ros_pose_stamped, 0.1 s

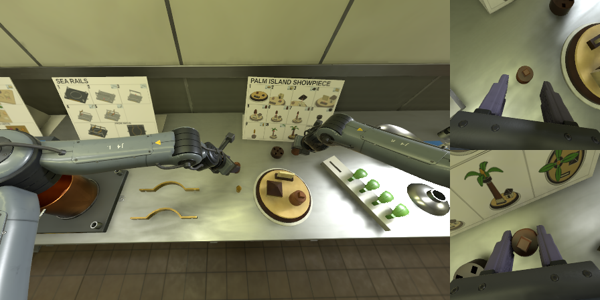R 646 -368 39, 45 -15 -88, -31 -95 0, 38. L 529 -35 96, 34 -42 -84, -78 -63 0, 52. Base. Camera 231 -2 635, 56 -1 -83, -2 -100 0
right_pose: {position: {x: 0.6456, y: -0.3681, z: 0.0393}, orientation: {x: 0.957, y: -0.153, z: 0.243, w: 0.041}}
right_gripper: {position: 0.0384}
left_pose: {position: {x: 0.5288, y: -0.0349, z: 0.0962}, orientation: {x: 0.864, y: -0.416, z: 0.257, w: 0.121}}
left_gripper: {position: 0.0522}
base: {forward: 0.0000, left: 0.0000, turn_left: 0.000}

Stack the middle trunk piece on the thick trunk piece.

right_pose: {position: {x: 0.6431, y: -0.3675, z: 0.0513}, orientation: {x: 0.956, y: -0.162, z: 0.243, w: 0.043}}
right_gripper: {position: 0.0323}
